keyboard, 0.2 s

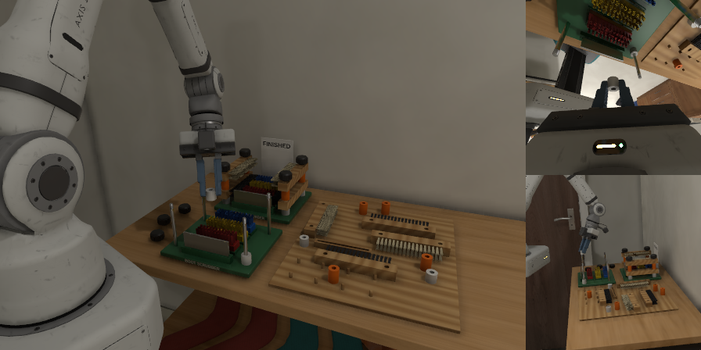R -113 324 719, 6 87 -49, 100 -1 10, 19. Camera 491, -1 38 93, 100 2 0

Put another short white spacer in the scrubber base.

> a43 r1 w22 q5 x19
